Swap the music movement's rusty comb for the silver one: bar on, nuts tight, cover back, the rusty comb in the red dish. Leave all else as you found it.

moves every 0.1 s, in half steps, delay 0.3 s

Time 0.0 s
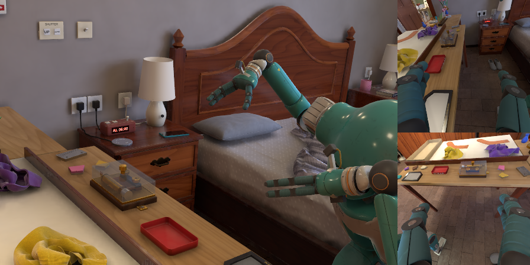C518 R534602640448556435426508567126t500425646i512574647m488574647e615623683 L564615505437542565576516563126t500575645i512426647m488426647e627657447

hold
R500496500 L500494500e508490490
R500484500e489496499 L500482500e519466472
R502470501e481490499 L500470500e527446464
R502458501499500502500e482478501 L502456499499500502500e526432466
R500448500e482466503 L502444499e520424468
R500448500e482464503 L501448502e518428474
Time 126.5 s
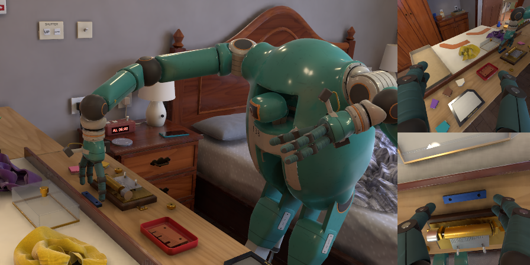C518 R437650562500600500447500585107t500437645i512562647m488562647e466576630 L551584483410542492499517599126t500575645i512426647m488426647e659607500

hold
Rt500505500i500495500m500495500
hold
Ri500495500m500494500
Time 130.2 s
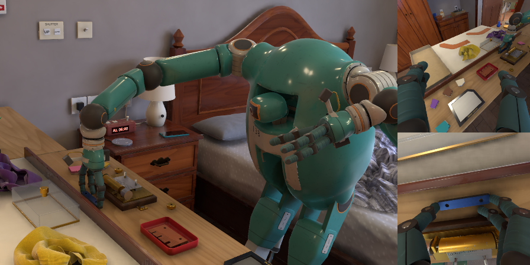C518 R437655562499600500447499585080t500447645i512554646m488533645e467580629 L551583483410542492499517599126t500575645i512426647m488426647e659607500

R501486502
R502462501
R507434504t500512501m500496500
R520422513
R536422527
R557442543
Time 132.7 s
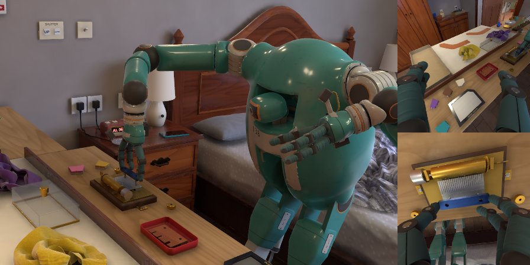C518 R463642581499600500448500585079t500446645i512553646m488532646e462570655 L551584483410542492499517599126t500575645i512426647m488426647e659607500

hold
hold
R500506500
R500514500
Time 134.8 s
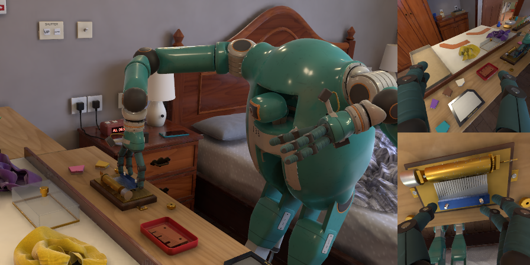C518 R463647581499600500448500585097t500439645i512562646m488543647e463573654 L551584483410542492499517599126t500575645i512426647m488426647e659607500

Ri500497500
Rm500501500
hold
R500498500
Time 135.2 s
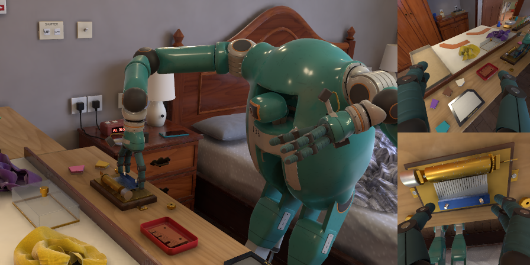C518 R463647581499600500448500585108t500437645i512563646m488561647e463573654 L551584483410542492499517599126t500575645i512426647m488426647e659607500

R500488500e499486498
R502474499500498500500t500505500i500495500m500496500
R510454491500486500500t500512500i500487500m500488500
R526446481502468499500t500512500i500487500m500488500
R549456460500444500500t500509500i500487500m500488500
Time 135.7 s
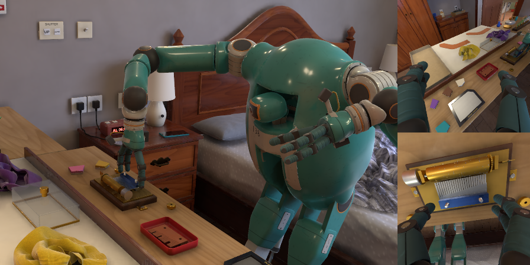C518 R462645581499600500447500585108t500436645i512562646m488562647e462572654 L551583483410542492499517599126t500575645i512426647m488426647e659607500

R573478441499426498500t500505500i500487500m500488500
R583492432500418500500t500504500i500487500m500488500
R585502431500418500500t500505500i500488500m500488500
R576512438500420500500t500508500i500488500m500488500
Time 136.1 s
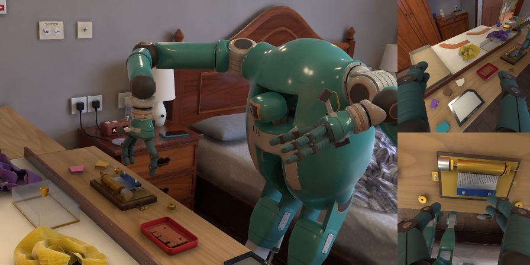C518 R471635574500600500423500564083t500448645i512548646m488549647e462567650 L551584483410542492499517599126t500575645i512426647m488426647e659607501

R564524447500424500500t500509500i500488500m500488500
R544538465498436501500t500509500i500490500m500489500
R524548481498448501500t500512500i500495500m500495500
R512544491499462498500t500512500i500497500m500496500
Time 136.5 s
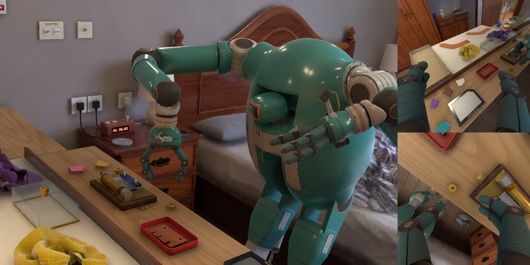C518 R488637560500600500400500507062t500455645i512534646m488535647e464570633 L551584483410542492499517599126t500575645i512426647m488426647e659607501

R505532495500476500500t500512500
R501516498500488500500t500502500i500496500m500495500
Rt500502500i500499500m500499500
Rt500503499i500498499m500497499
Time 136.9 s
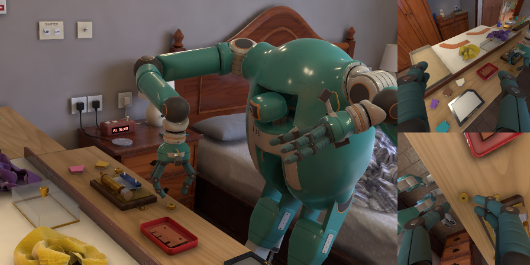C518 R493646556500600500404500472042t500468645i512527646m488527647e467575625 L551584483410542492499517599126t500575645i512426647m488426647e659607501

Rt500510498i500495499m500495499
Rt500501500i500499500m500499500
Rt500500501i500502501m500502501
Rt500497501
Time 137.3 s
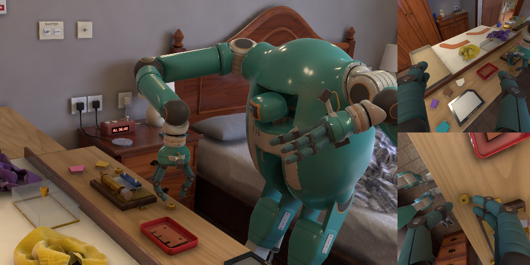C518 R493647556500600500405500469035t500472645i512524646m488524646e467576625 L551584483410542492499517599126t500575645i512426647m488426647e659607501

hold
R500502500
R501508502
R502516501
R502526501
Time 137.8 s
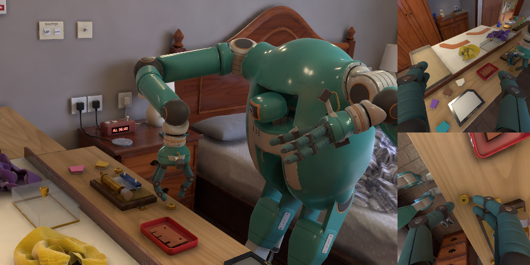C518 R493647556500600500405500469034t500474645i512525647m488525647e467576625 L551584483410542492499517599126t500575645i512426647m488426647e659607501

R501534502
R501530502
R500520500
R500510500
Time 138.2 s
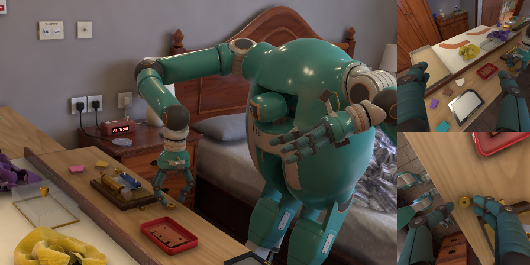C518 R494652556500600500405500469034t500473645i512525647m488525647e468578625 L551584483410542492499517599126t500575645i512426647m488426647e659607501

hold
Rt500504500i500496500m500495500
Rt500505500i500495500
Ri500495500
Rt500505500i500495500m500495500
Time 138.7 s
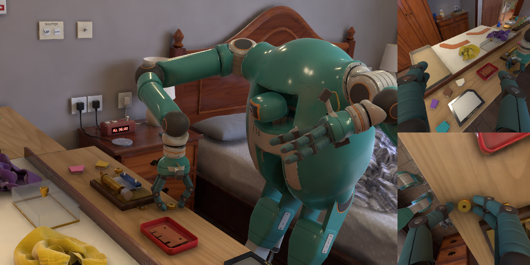C518 R494655556500600500405500469034t500473645i512525647m488525647e468580625 L551583483410542492499517599126t500575645i512426647m488426647e659607501

Rt500505500i500495500m500495500
Ri500495500m500495500
Rt500505500i500495500m500495500
Rt500499500i500499500m500495500
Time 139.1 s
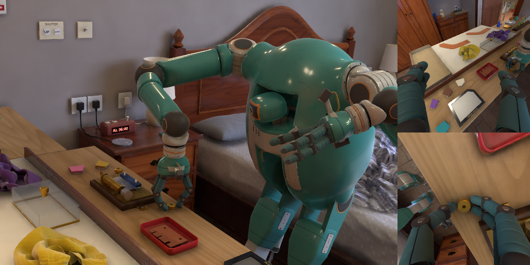C518 R494655556500600500405500469025t500479645i512520647m488521647e468580625 L551584483410542492499517599126t500575645i512426647m488426647e659607501

Rt500499500m500498500
Rt500508497i500493498m500494498
Rt500517493i500488495m500489495
Rt500523490i500483493m500484494
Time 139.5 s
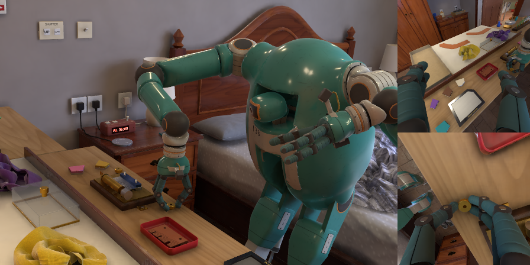C518 R494655556500600500405500469019t500481646i512517647m488517647e468580625 L551584483410542492499517599126t500575645i512426647m488426647e659607501

hold
Rt500520491m500484494
hold
hold
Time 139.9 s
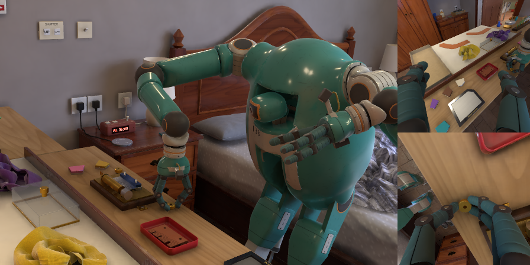C518 R494655556500600500405500469015t500484645i512515646m488516646e468580625 L551584483410542492499517599126t500575645i512426647m488426647e659607501

R500488500
R500472500500496500500
R494446502498482501500
R488428508498464501500
R468424521500446500500
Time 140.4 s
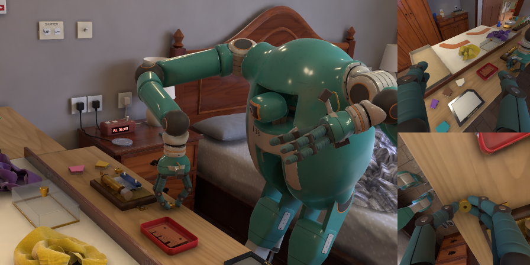C518 R494654556500600500405500468015t500484645i512515646m488516646e468580625 L551584483410542492499517599126t500575645i512426647m488426647e659607501

R447436535500430500500
R426460549500424500500
R412486559501426502500
R417504554501432502500
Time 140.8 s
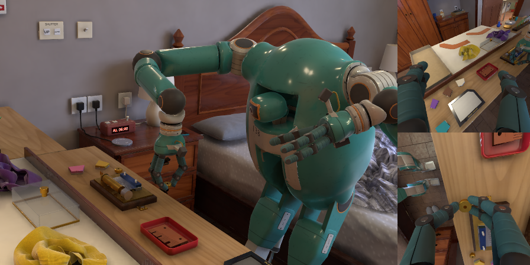C518 R489639560500600499420500440015t500484645i512515646m488516646e465571629 L551583483410542492499517599126t500575645i512426647m488426647e659607501

R430514546501440502500
R454522529500458500500
R479524514502474499500
R493516504501486502500
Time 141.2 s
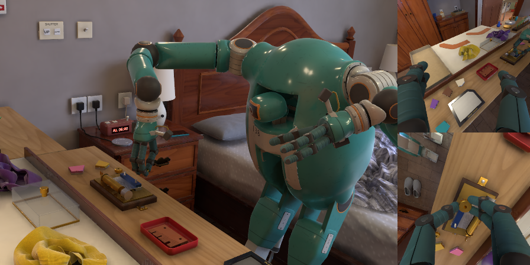C518 R471636571500600499462500407014t500484645i512515646m488516646e462566644 L551584483410542492499517599126t500575645i512426647m488426647e659607501

R498506501501496502500
hold
hold
hold
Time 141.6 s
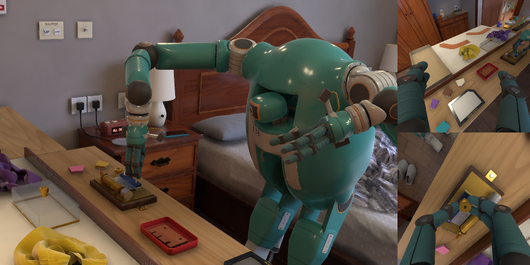C518 R466640574500600500479500402014t500484645i512515646m488516646e462568648 L551584483410542492499517599126t500575645i512426647m488426647e659607501

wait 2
R502500499500492500500e499494498
R504502499500484500500e499494498
R504506499500482500500
R501508498500486500500
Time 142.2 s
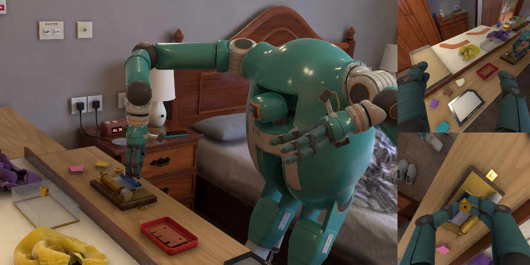C518 R466640574500600500480500402014t500484645i512515646m488516646e462568647 L551584483410542492499517599126t500575645i512426647m488426647e659607501

R500508500500492500500
R500506500
R500504500
hold
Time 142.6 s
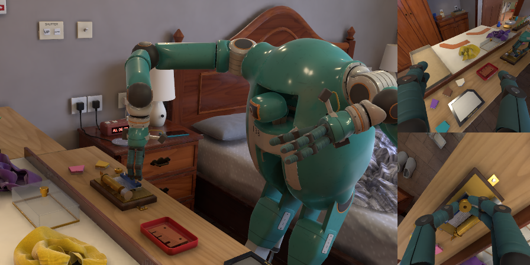C518 R467642574500600500491500400014t500484645i512515646m488516646e462567647 L551584483410542492499517599126t500575645i512426647m488426647e659607501

hold
R498502499
R497502497
hold
R501502498
